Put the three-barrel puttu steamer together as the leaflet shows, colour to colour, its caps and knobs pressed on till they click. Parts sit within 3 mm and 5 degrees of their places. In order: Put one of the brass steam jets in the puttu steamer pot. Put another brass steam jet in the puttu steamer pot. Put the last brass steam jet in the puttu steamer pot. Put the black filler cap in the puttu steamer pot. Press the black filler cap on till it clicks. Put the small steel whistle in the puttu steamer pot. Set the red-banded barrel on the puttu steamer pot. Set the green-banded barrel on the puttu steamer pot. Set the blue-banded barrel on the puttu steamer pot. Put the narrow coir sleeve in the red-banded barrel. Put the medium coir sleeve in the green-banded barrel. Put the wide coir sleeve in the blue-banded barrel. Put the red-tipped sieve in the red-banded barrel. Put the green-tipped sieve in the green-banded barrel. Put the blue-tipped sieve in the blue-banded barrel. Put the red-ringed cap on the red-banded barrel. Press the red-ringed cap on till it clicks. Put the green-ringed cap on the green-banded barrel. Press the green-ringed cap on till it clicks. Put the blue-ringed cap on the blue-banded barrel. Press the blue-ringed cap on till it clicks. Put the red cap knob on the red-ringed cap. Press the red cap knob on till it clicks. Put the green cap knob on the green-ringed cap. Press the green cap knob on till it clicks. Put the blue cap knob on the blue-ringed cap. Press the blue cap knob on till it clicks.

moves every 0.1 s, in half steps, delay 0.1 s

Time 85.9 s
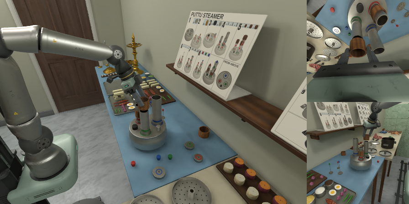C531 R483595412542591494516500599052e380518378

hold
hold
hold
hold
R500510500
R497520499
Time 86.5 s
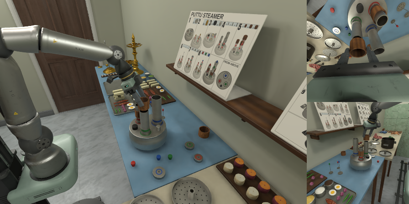C531 R484595412542591494516499599052e380518379

R497522499
R500520500
R501528502
R500542500
R500558500
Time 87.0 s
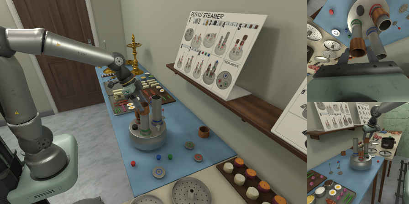C531 R483603412542591494516500599052e381519380

R500570500
R500570500
R499562498
R500544500
R500526500
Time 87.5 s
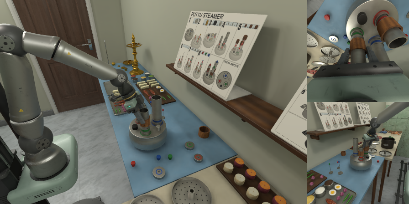C531 R483620412541591494516500599052e386520387

R500512500
hold
hold
R500500500498500501510
R500500500498500501509
R500500500
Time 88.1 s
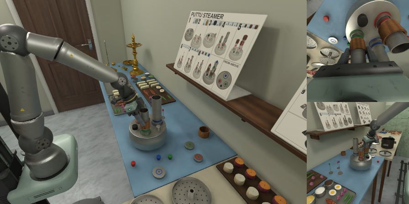C531 R483623412541591493516500599060e388520389

hold
R500488500
R500468500
R500444500
R500426500
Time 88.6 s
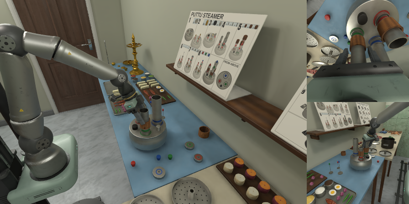C531 R483618412541591493516500599061e386520388

R506422499
R517430497
R543454494
R575486487
R597512481e564518572
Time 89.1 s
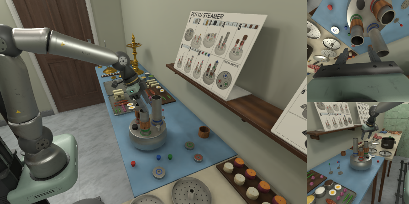C531 R490600410541591493516500599061e384519384

R604524480e575526575
R602530485501498497517
R602536490501496497500
R600538498500488496500
R600542510499478494500
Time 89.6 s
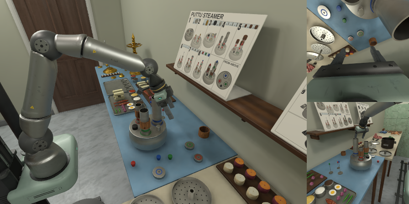C531 R519608406542591494513500599078e405527401

R595544522500472491500
R591546533501468490500
R585548544501464490500
R577552550501464490500
R572558553503464489500
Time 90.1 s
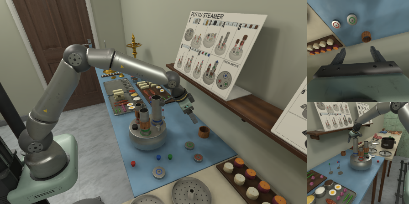C531 R544621414548587507484501599078e428539402

R566566552503464489500
R560576544504466491500
R550582538505468493500
R536574528505476493500
R522558518503484494500
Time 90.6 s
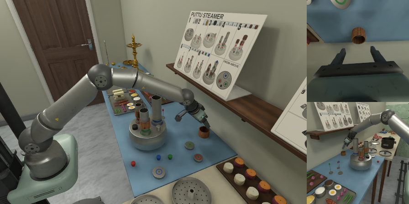C531 R560641426549583525454500589078e448557397

R510534510502490496500
R505516504
hold
hold
hold
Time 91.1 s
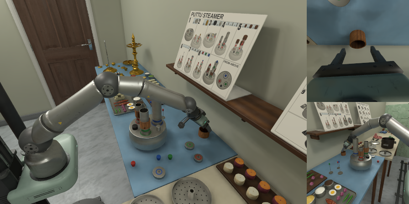C531 R563648428549582529449500586078e453563394

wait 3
R503508501
R505518504
R507528505498498501500
R508534507
R507530505500500500500
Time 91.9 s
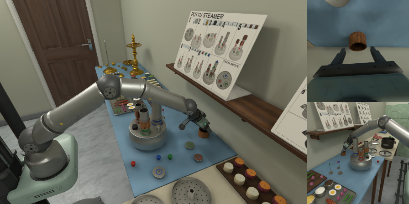C531 R564652429549582529448500586078e454566394

R505520504
R503510501
hold
hold
R500500500500500500478
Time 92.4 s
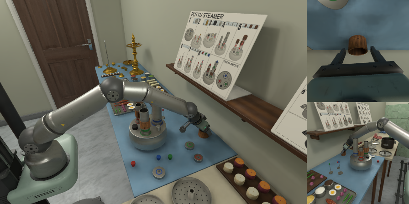C531 R565656429549582529448500586078e456569395

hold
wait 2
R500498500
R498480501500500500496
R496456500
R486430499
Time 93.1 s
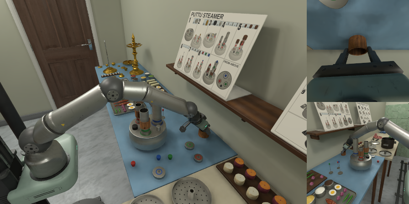C531 R565654429549582529448500586059e456568395

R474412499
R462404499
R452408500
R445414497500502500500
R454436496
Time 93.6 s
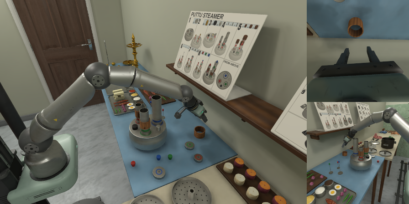C531 R556631429549582529448500586055e444552394

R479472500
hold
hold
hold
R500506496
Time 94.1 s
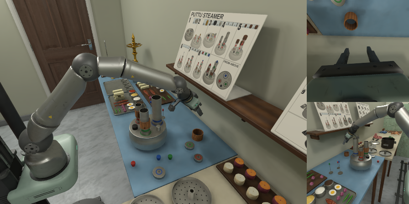C531 R551623429550582529449500586055e438545394

R500516488500500500523
R502542483
R502572480
R503586477
R502582483
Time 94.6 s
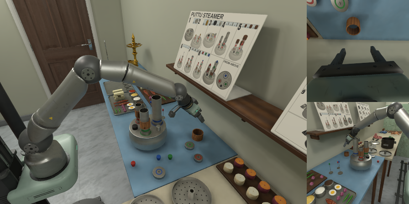C531 R551632426550582529449501586078e441547391

R504566491
R505546497
R504522500500498500500
R502508499
hold
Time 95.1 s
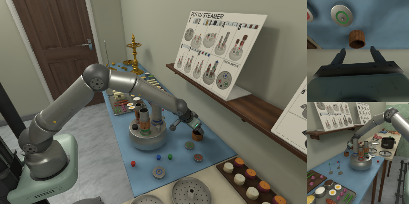C531 R552648423549582529449500586078e447554389

hold
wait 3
R503508501
R505516501
R509528504501502502500
R510532506
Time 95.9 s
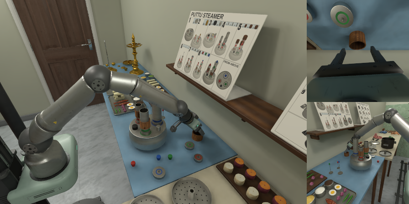C531 R553650423549582529448500586078e448555388

R507528505
R505520504
R504510502
hold
hold
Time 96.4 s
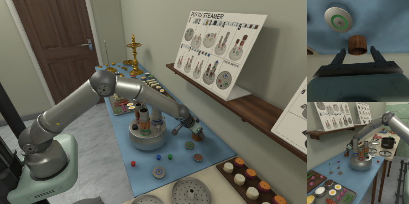C531 R554656424549582529449500586078e451560389

R500500500500500500476
hold
hold
hold
R500496500
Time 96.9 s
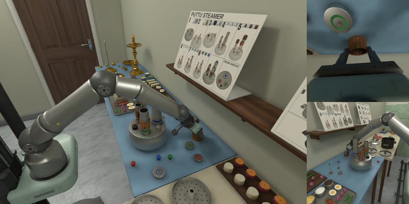C531 R554656424549582529449500586058e451560389

R499476498500502500500
R499452498500504500500
R495424499500510500500
R490404499500518500500
R480394493500524500500
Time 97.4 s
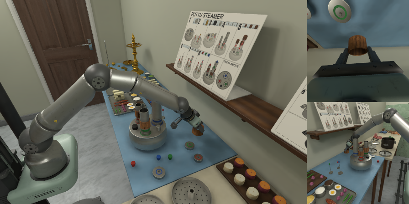C531 R554643424551582526455499589058e447554391

R473396490500526500500
R465400488500526500500
R454404485498528501500
R445410481498530501500
R440414479500530500500
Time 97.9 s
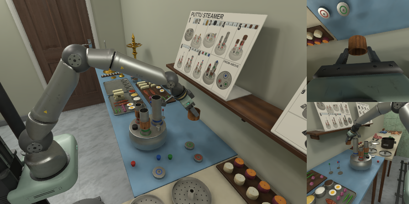C531 R544615421556582513479500598058e428539400

R435418479500530500500
R428422483498530501500
R423428491498530501500
R419432500498530501500
R416442518498528501500
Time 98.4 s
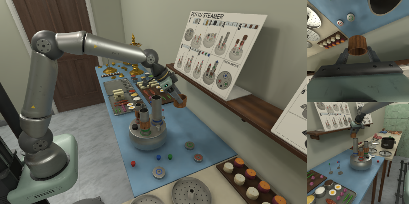C531 R524593417558582496508499600058e405527403

R414454535498526501500
R415472549498524501500e445488497
R421488555498520501500e457492501
R442508544498514501500
R467520526500510500500
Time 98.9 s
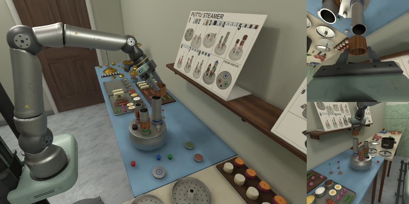C531 R501584428555582483530500596058e388522401

R486518512
R497508506
hold
hold
hold
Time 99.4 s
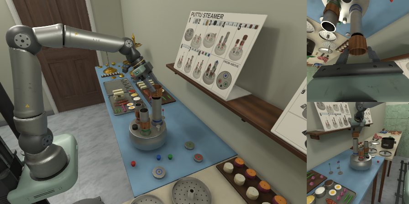C531 R499587430554582481533500595058e387522402

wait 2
R498510501
R498520501
R500522500
R499520498
R500526500
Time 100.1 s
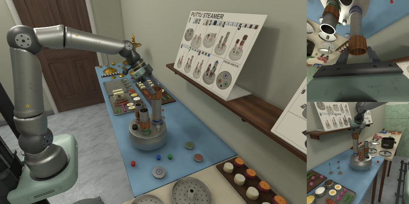C531 R499590430554582481533500595058e387522403

R500536500
R500552500
R500566500
R500572500
R500572500
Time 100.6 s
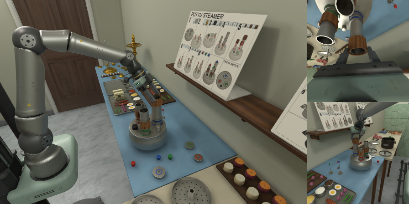C531 R499603430554582481533500595058e389524407

R499566498
R500560500
R498542501
R498524501
R500510500
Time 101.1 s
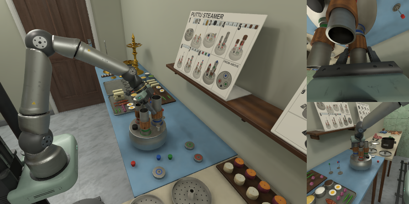C531 R499620430554582481533500595058e392528415

R500504500
hold
hold
R500500500500502500510
hold
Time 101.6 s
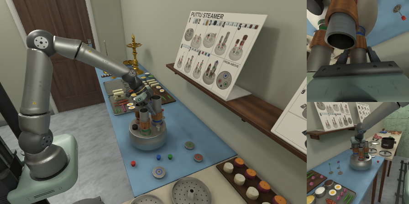C531 R499621430554582481533500594058e392528415

hold
hold
R500496500
R500480500
R500460500
R500438500
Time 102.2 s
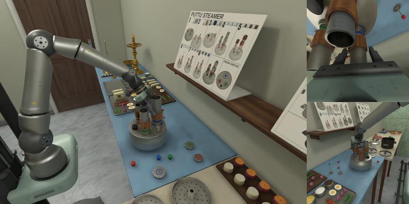C531 R499619430554582481533500594068e392528415

R500424500
R500418500
R502420503501498502500
R505430520501492506500
R509444543501486511500
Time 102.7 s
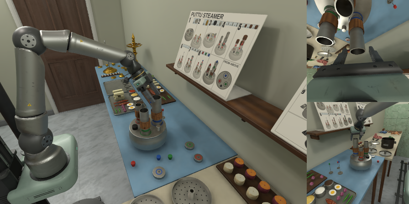C531 R499599431554582482533499595068e388523405

R513470571503478514500
R516496588504474519463
R518518589502472520500
R519534581502470520500
R517542571502470520500
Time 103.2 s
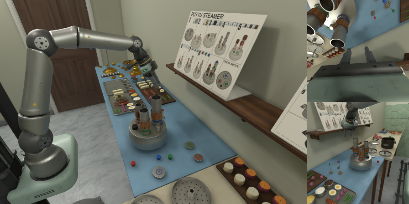C531 R502593450543590494512501599031e397528412

R518550564502472520500
R517558557499472519500
R513564548498470520500
R512572537498470520500
R510578529495472519500
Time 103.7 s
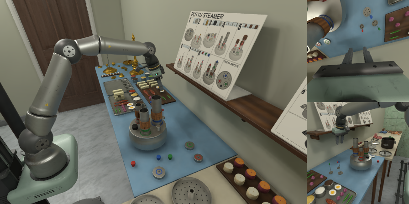C531 R507608467525597504484500599031e413539422

R506584522495472519500e551552529
R504590516495472519500
R504592511494474517500
R504590507492476514500
R500570504494482510500
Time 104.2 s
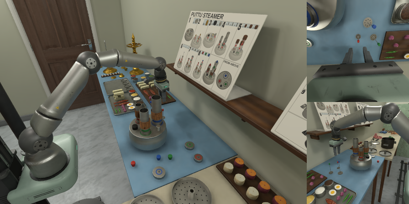C531 R509632473506600503458500591031e428554429

R500546500497490506500
R500522500499494503500
R500508500
hold
hold
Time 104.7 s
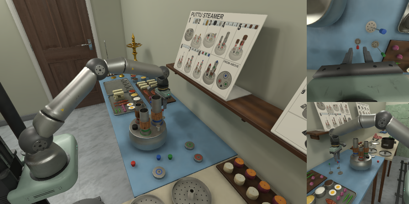C531 R509643473500600500449500586031e433560431

hold
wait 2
R502508499
R503518501
R501520502
R500518500
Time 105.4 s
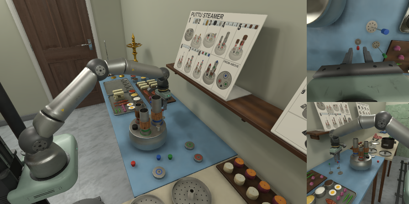C531 R509646473500600500449500586031e433561431

R499512498
R500506500
hold
R500500500500500500469
hold
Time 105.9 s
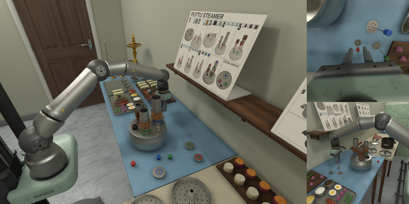C531 R509648473500600500449500586031e434562431

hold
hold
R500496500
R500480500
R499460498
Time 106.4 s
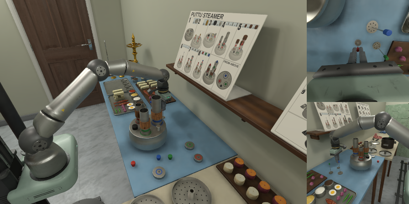C531 R509647473500600500449500586009e434562431

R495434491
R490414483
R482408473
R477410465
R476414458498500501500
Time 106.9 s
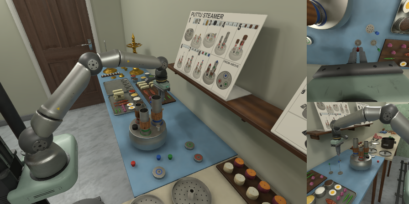C531 R506626469500600500449500586009e429553426

R473416453
R468420452
R464422449
R460428447
R455434445
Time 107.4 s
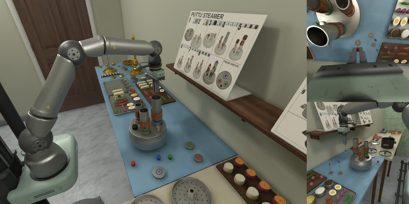C531 R497603455500600500449500586009e418538416

R444442442
R438454441
R434466441
R437480446
R452498461
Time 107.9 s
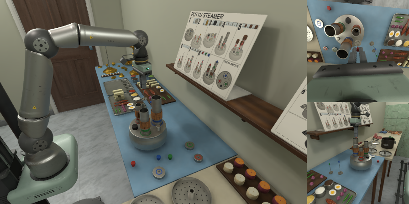C531 R481590439500600500449500586009e401525401

R470510476
R487510489
hold
R500502500
hold
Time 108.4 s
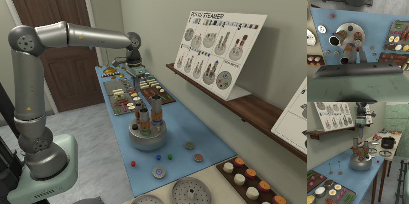C531 R475592434500600500449500586009e394522395

hold
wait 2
R500508500
R500518500
R500522500
R500522500
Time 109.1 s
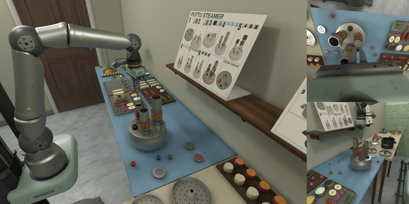C531 R475594434500600499449500586009e395522395

R500532500
R501544502
R500556500
R500560500
R498544501
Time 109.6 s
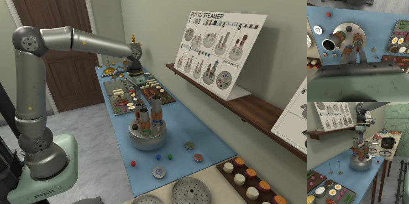C531 R475605434500600499449500586009e396523397

R498526501
R500512500
hold
R500500500
hold
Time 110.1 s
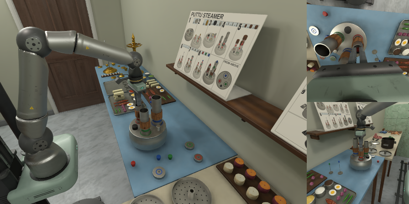C531 R475612434500600500449500586009e398524398

R500500500500500500510
R500500500500500500505
R501496502
R503484505
R507476517e500504512
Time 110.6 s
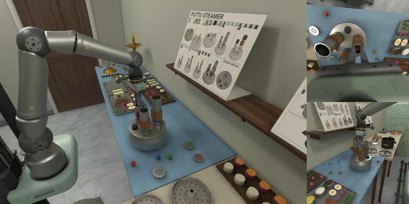C531 R475611435500600500449500586014e398523398

R520486544
R534504571500500500518
R540520583
R541530587
R542536589
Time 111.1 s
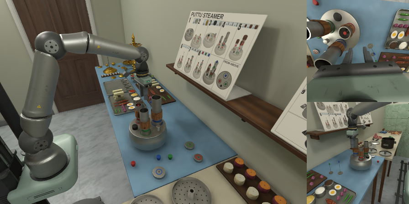C531 R483611451500600499449500586032e405529408

R541538587
R540540586
R540542586
R540544586
R538546582502500499500
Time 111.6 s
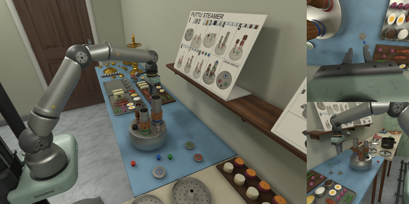C531 R494622475500600499449500586032e419544425

R537550578
R534552568
R523548549
R513536527
R506518510
